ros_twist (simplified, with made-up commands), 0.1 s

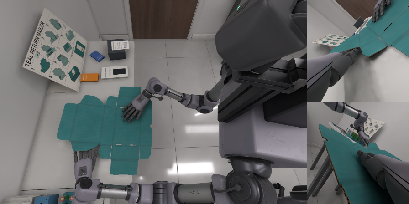R 458 -78 751, 17 35 -92, 51 77 39, 29, tips 56 104 74, 30 143 97, 5 154 101, -20 145 97, -44 123 85. L 641 249 789, 30 -15 -94, -31 92 -25, 29, tips 55 -104 74, 30 -142 99, 5 -154 102, -20 -145 98, -44 -123 85. Base. Camera 330 223 1667, 5 -40 -91, -98 -18 3

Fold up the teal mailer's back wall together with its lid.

right_twist: {linear: {x: 0.000, y: 0.000, z: 0.000}, angular: {x: 0.00, y: 0.00, z: 0.00}}
right_gripper: {position: 0.014}
right_thumb: {thumb_x: 0.000, thumb_y: 0.000, thumb_z: 0.000}
right_index: {index_x: 0.000, index_y: 0.000, index_z: 0.000}
right_middle: {middle_x: 0.000, middle_y: 0.000, middle_z: 0.000}
right_ring: {ring_x: 0.000, ring_y: 0.000, ring_z: 0.000}
right_little: {little_x: 0.000, little_y: 0.000, little_z: 0.000}
left_twist: {linear: {x: 0.040, y: -0.044, z: 0.030}, angular: {x: -0.10, y: -0.68, z: -0.05}}
left_gripper: {position: 0.030}
left_thumb: {thumb_x: 0.000, thumb_y: 0.000, thumb_z: 0.000}
left_index: {index_x: 0.000, index_y: 0.000, index_z: 0.000}
left_middle: {middle_x: 0.000, middle_y: 0.000, middle_z: 0.000}
left_ring: {ring_x: 0.000, ring_y: 0.000, ring_z: 0.000}
left_little: {little_x: 0.000, little_y: 0.000, little_z: 0.000}
cmd_vel: {linear: {x: 0.000, y: 0.000}, angular: {z: 0.00}}
